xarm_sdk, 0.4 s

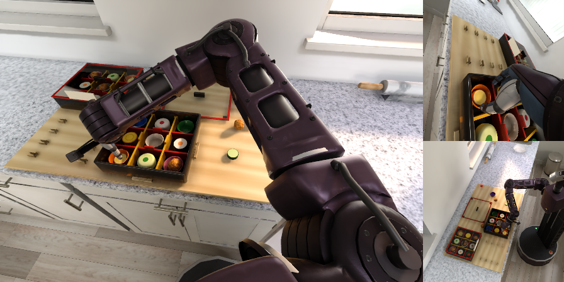R 523 31 992, 0 0 -100, 98 18 0, 32, tips 13 9 105, 13 70 106, 5 37 61, -8 34 54, -18 33 48. Base. Camera 116 -41 1420, 53 -32 -79, -52 -85 0
arm.set_servo_cartesian([522.8, 30.5, 992.2, 179.8, 0.1, 100.6])
arm.set_gripper_position(335)
arm.move_thumb(13.0, 8.8, 104.7)
arm.move_index(12.8, 69.7, 105.9)
arm.move_middle(5.4, 36.7, 61.5)
arm.move_ring(-8.1, 33.6, 54.0)
arm.move_little(-18.1, 33.1, 48.2)
base.move(0.0, 0.0, 0.0)

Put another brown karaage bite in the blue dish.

arm.set_servo_cartesian([508.1, -49.5, 1022.7, 179.9, 0.1, 100.6])
arm.set_gripper_position(338)
arm.move_thumb(13.1, 8.9, 104.8)
arm.move_index(12.8, 69.5, 105.9)
arm.move_ring(-8.2, 34.1, 54.8)
arm.move_little(-18.1, 33.1, 49.2)
base.move(0.1, 0.1, 0.0)
